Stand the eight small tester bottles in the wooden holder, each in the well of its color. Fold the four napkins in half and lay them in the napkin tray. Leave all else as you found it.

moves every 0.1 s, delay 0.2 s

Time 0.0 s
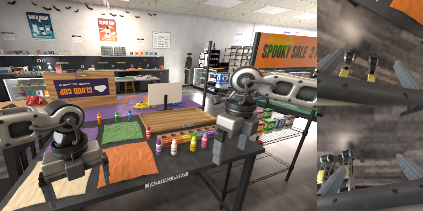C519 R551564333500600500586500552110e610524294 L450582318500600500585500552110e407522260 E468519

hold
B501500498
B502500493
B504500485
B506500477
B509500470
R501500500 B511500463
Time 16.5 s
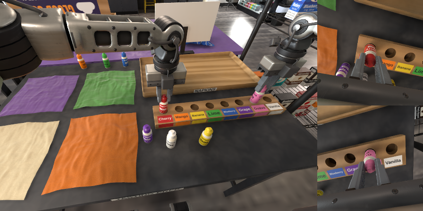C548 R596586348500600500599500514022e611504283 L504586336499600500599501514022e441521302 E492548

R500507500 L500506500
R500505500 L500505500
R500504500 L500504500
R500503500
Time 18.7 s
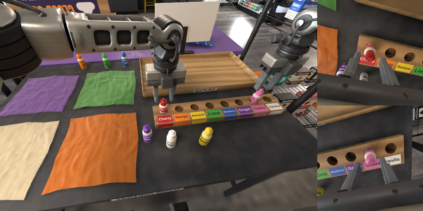C548 R595579348500600500599500514042e612502280 L504582336499600500599501514042e441518302 E492548

R469495477 L486484512505500501500
R466499475 L480490517508500501503
R464501474 L475496521510500501500
R464501475 L473499524511500502500
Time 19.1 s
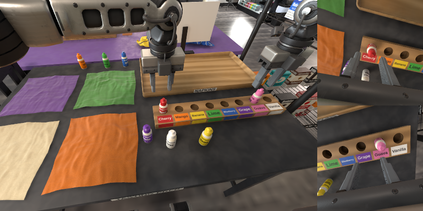C548 R584574340500600500599500514045e612498276 L499574340499600505599501514043e437514301 E492548

R464501475 L472501525511500502500
R465501475500500501503 L472500524510500501500
R464501474 L471500524510500501500
R464500474 L471500524510500502503
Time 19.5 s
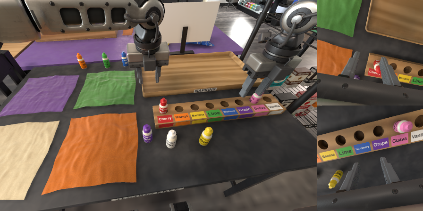C548 R569575329500600501599500514045e610494276 L488573350497598520599501514045e429513299 E492548

R465500474 L472500524510500502500
R465501475 L472499524510500502500
R464501475 L474499522510500501500
R465502475499500500503e480489513 L476499521510500501500
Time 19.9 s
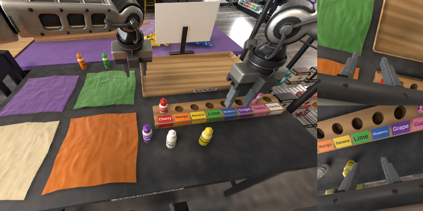C548 R554575318500600501599500514048e605489279 L476573360495594534599501514048e421513297 E492548

R470506478e484497515 L478500519509500501500e488499496
R477511483e489505517 L480500517507500501500
R486516490e494511518 L482499515507500501500
R492521495e497515517 L484499514506500501503
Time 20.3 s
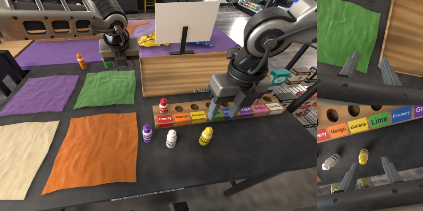C548 R540577309500600500599500514051e597486285 L466573369493588546599500514048e416513296 E492548

R496523498e497514515 L486500512505500501500
R499521499e496511512 L488500510504500501500
R500518500 L490500508504500501500
R500515500 L493500506
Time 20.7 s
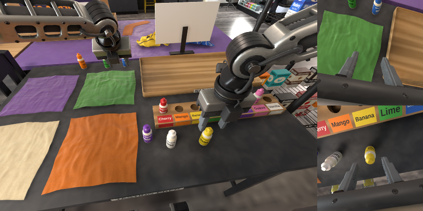C548 R537586306500600500599500514051e595492292 L459573374492584553599500514051e413514294 E492548

R500510501 L495500504502500500500
R501506501 L497499503
L498500501
R500501500
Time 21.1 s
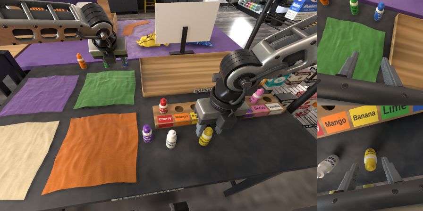C548 R537591307500600500599500514051e594494294 L456573377492582556599501514051e412514294 E492548

L500500500
hold
R500500500500500500495
hold
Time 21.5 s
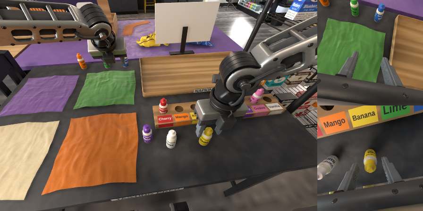C548 R537592307500600500599500514051e594494295 L456573377492582557599501514051e412514294 E492548

R500500500500500500495
hold
R500500500500500500495
hold
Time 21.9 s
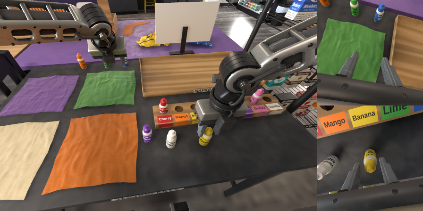C548 R537592307500600500599500514041e594494295 L456573377492582557599501514051e412514294 E492548

R500500500500500500495
hold
R500500500500500500495
hold
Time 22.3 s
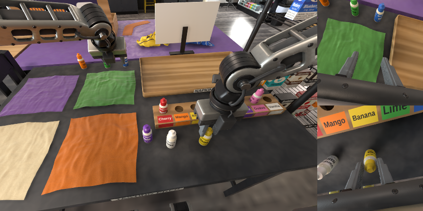C548 R537592307500600500599500514031e594494295 L456573377492582557599501514051e412514294 E492548

R500500500500500500495
hold
R500500500500500500495
hold
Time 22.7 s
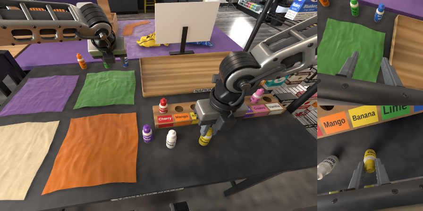C548 R537592307500600500599500514022e594494295 L456573377492582557599501514051e412514294 E492548

R500500500500500500495
R500500500500500500504
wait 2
R500496500
R500491499
R500482499
R500476501
R499473507
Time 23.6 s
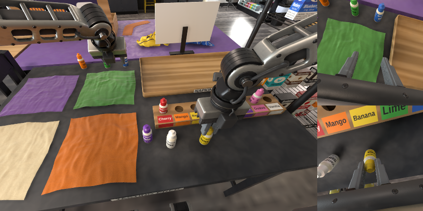C548 R537588306500600500599500514022e595492292 L456573377492582557599501514051e412514294 E492548

R499474515
R498483528
R497493539
R496499543
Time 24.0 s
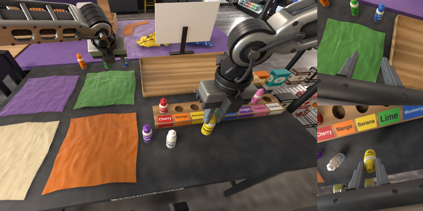C548 R537578313500600500599500514022e596490289 L456572377492582557599501514051e412514294 E492548

R496500542501500500500
R497500538
R498500534
R498502527
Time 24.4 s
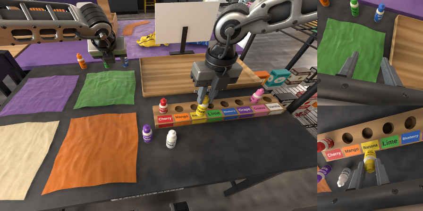C548 R535577330500600500599500514022e591492296 L456573377492582557599501514051e412514294 E492548

R498505520
R499509512
R500511505
R500510501
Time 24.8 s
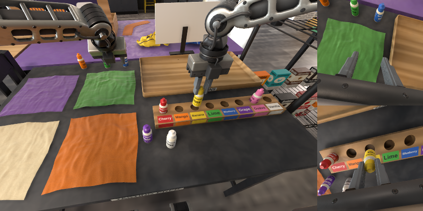C548 R535580339500600500599500514022e587494300 L456573377492582557599501514051e412514294 E492548

R500507500
hold
R500501500
hold
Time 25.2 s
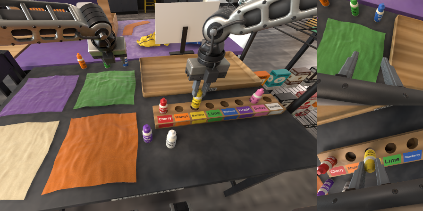C548 R535583340500600500599500514022e586496301 L456573377492582557599501514051e412514294 E492548

hold
R500501500
R500502500
R500504500
R500506500
R500508500
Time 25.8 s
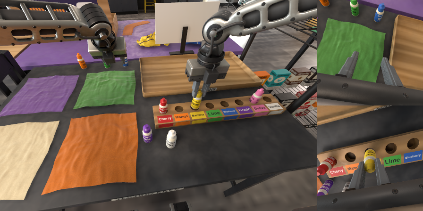C548 R535584340500600500599500514022e586496301 L456573377492582557599501514051e412514294 E492548

R500509500
R500509500
R500508500
R500507500
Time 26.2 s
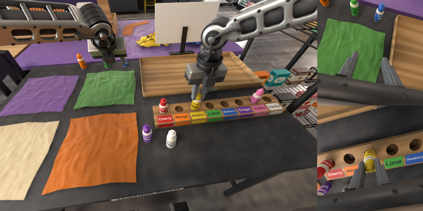C548 R535587340500600500599500514022e585497302 L456573377492582557599501514051e412514294 E492548

R500505500
R500504500
hold
hold
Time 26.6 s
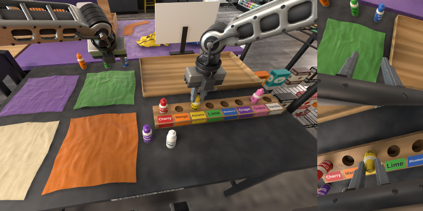C548 R534590340500600500599500514022e585498303 L456573377492582557599501514051e412514294 E492548

R500502500500500500520
hold
hold
hold
hold
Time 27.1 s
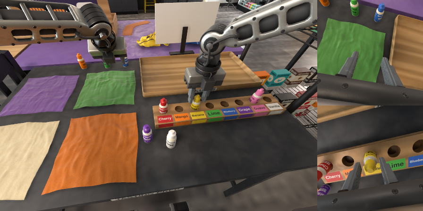C548 R534590340500600500599500514042e585499303 L456573377492582556599501514051e412514294 E492548

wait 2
R500496500
R500491500500500500503
R500483499
R500476499500500500503
R500468500e507491491
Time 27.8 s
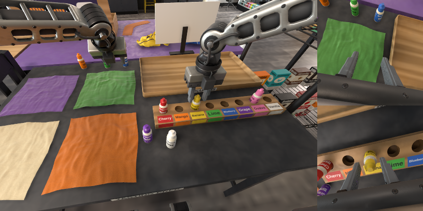C548 R534588340500600501599500514045e586497302 L456573377492582557599501514051e412514294 E492548

R500465500
R501467500
R500472500
R500481500
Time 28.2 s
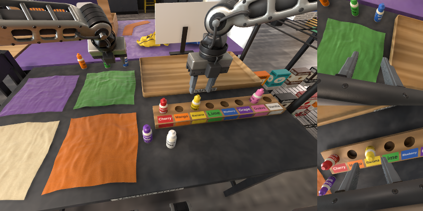C548 R535574340500600501599500514048e588493298 L456573377492582557599501514051e412514294 E492548

R500488500499500500503
hold
R500499500500500500500
hold
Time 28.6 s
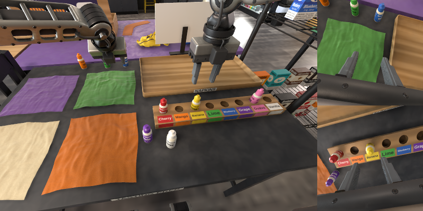C548 R535567340500600500599500514051e588491296 L456573377492582557599501514051e412514294 E492548

R500500500
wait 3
R502499501500501500500
R505497502501502500500
R508494502502503500500
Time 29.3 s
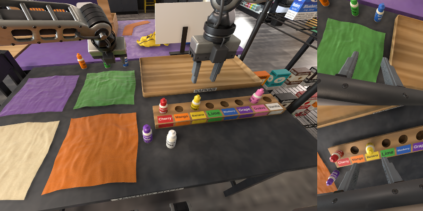C548 R535567339500600500599500514051e589490296 L456573377492582557599501514051e412514294 E492548

R511492502502504500500
R515490503502506500500
R519488504503507500500e511494487
R521486503504508501500e513493483
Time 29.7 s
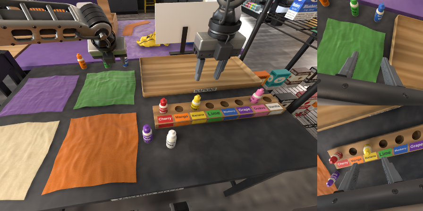C548 R539564340500600503600500508051e592490293 L456573377492582557599500514051e412514294 E492548

R523484502504510501500e515495481
R526484502504511502500e517497480
R528483501504511502500e519497478
R528483499504512503500e520499476
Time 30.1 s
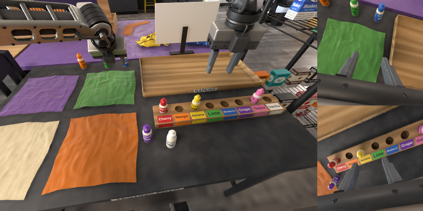C548 R548558342499600508600501495051e598487285 L456572377492582556599500514051e412514294 E492548

R528483497505513504500e521501474
R528484495505513505500e522504472
R528484494504513506500e522508472
R526487492503513508500e522512472
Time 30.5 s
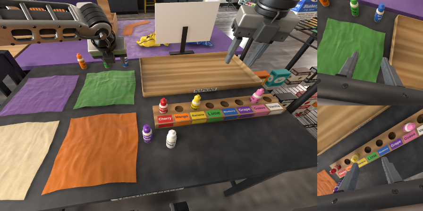C548 R560551341496599516597508478051e607488274 L456573377492582556599500514051e412514294 E492548

R524490491503513509500e521515473
R521493490503513509500e521519474
R518497490502512510500e520523476
R514501490501511512500e519527479
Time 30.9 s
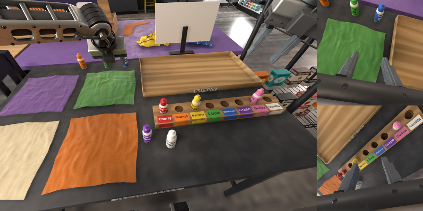C548 R571545337487597523589521460051e617494262 L456572377492582556599500514051e412514294 E492548

R510506490500509513500e517531482
R504511490498507513500e515534487
R498516491497506513500e512538493
R491520492496504513500
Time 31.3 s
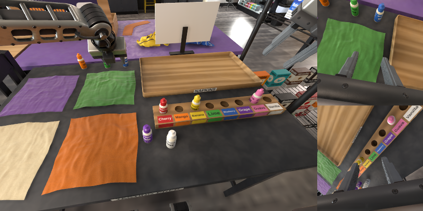C548 R576547333474593527577537448051e624508255 L456573377492582557599500514051e412514294 E492548

R483522494495501513500e506539504
R475521495495498512500e503538511
R468519494495496511500e500538516
R462516494495493510500e496536522
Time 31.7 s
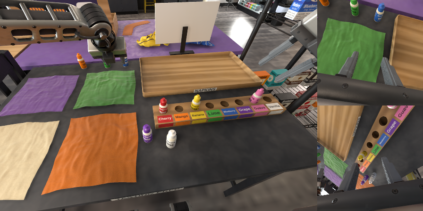C548 R571555330457587523567548443051e627524256 L456572377492582557599500514051e412514294 E492548

R456513494495491509500e492530526
R451510494496489507500e488524532
R449507491497487504500e486520533
R450504489498486502500e483516535
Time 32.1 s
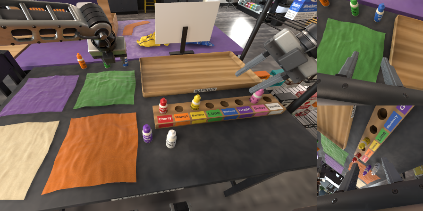C548 R554561328443582511566553446051e624538266 L456573377492582557599501514051e412514294 E492548

R451502487498485501500e480508537
R453501485499485498500e479502537
R457500483500485496500e477496536
R461500481501486494500e476491534
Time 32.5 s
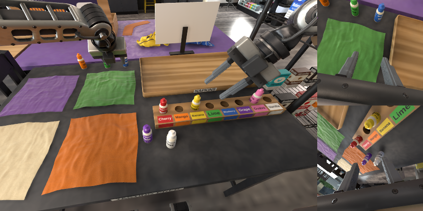C548 R533563323441580496575553459051e615542282 L456573377492582556599501514051e412514294 E492548

R466501481502486493500e476487531
R471502481503486492500e476484528
R476503483504487491500e476482525
R481504484505488489500e476478523
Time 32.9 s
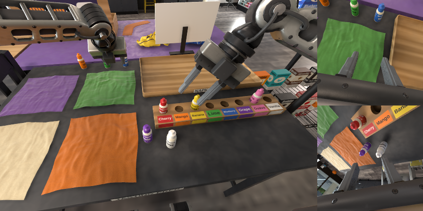C548 R517564315451586486586545477051e605537296 L456573377492582557599501514051e412514294 E492548

R485505485505490489500e477476520
R489505487506491489500e477476516
R493504490506492489500e478475513
R497505492506493489500e480477510
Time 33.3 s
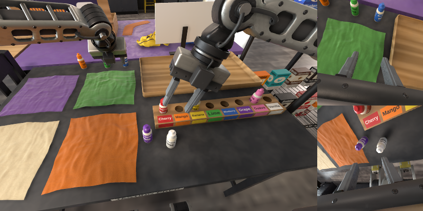C548 R509566308468593485595532495051e595527305 L456573377492582556599501514051e412514294 E492548

R499505494506494489500e482478508
R501505496506495490500e484477505
R502504497505496491500e486478503
R503503498504497492500e488483502
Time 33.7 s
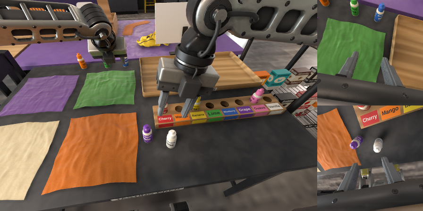C548 R507568305485599492599516507051e587517308 L456573377492582557599501514051e412514294 E492548

R503502499504498493500
R503502500504498494500e491488501
R502501501503498496500
R501501500502499498500
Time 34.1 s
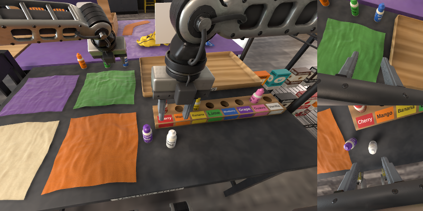C548 R509569305497600498599504512051e582511309 L456572377492582556599501514051e412514294 E492548

R501501500501500499500
hold
hold
R500503500
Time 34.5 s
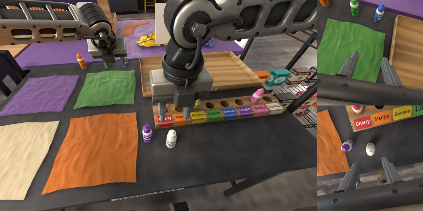C548 R509569305500600500599500513051e581510309 L456572377492582557599501514051e412514294 E492548

R500508500
R500516500
R500522500e498508503
R500527500e497509503
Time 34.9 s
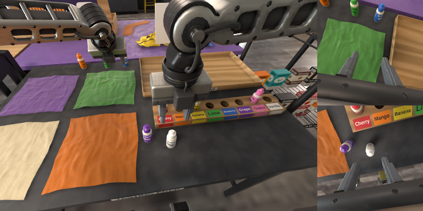C548 R509573305500600500599500513051e581512310 L456572377492582557599501514051e412514294 E492548

R500529500
R500527499
R500523500
R500518500
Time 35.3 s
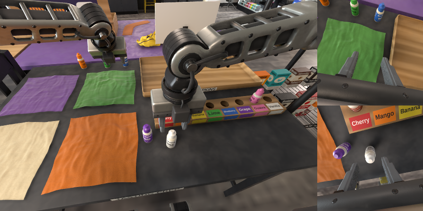C548 R509584305500600500599500513051e580516311 L456572377492582556599501514051e412514294 E492548

R500514500
R500510500
R500506500
R500503500
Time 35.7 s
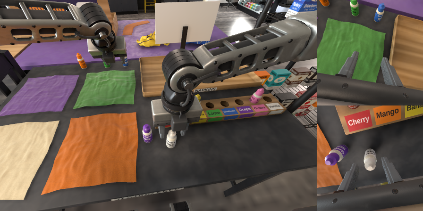C548 R509590305500600500599500513051e579520312 L456572377492582557599501514051e412514294 E492548

hold
hold
hold
R500500500500500500495
hold
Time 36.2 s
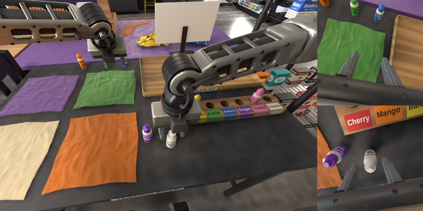C548 R509591305500600500599500513051e579520312 L456572377492582557599501514051e412514294 E492548

R500500501500500500495
hold
R500500500500500500495
hold
